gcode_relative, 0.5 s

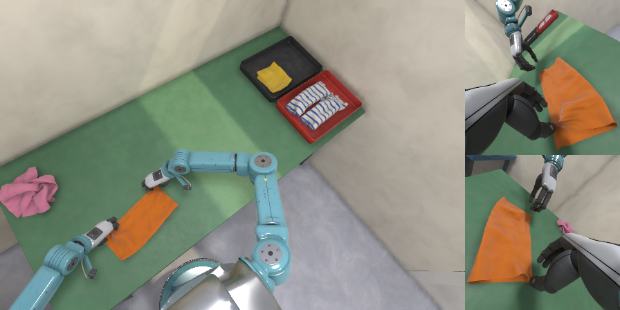R 510 -149 878, 5 1 -100, 40 92 3, 30, tips 15 24 124, 21 70 125, 4 69 125. L 464 88 877, 6 -1 -100, -35 93 -4, 34, tips 15 -22 124, 21 -71 125, 4 -71 125. Base. Camera 169 -84 1939, 23 -34 -91, -63 -76 13

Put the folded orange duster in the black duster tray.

T1 G91 G1 X-6.9 Y0.7 Z21.5 A-0.2 B0.5 C0.0 S30.0
T2 G91 G1 X-6.1 Y-2.6 Z21.8 A-0.2 B0.5 C0.0 S34.7
